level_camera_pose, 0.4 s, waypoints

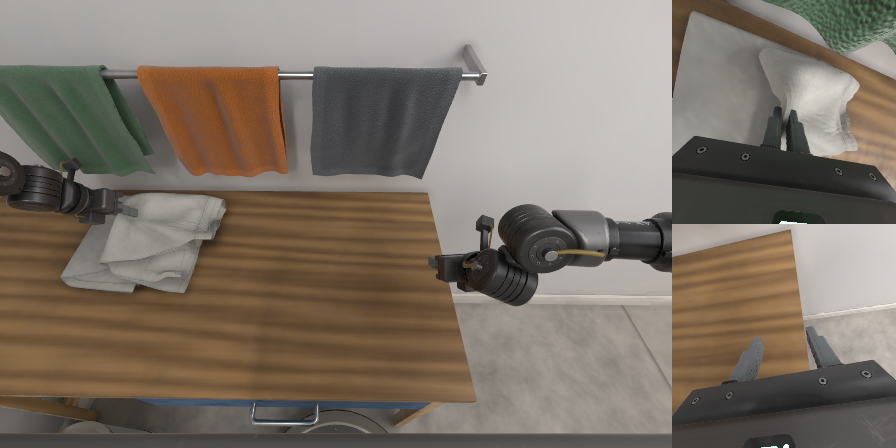R 250 591 356, -4 79 62, 100 0 7, 60. L -524 596 499, 19 87 45, 98 -21 -1, 8. Base. Head 0 52. Camera 1521, 0 79 61, 100 0 0
R563648339496579562600500507060 L369649375519587545598479499008 B500500500 E500500

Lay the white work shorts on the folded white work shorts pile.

L352660374518589542598480500005
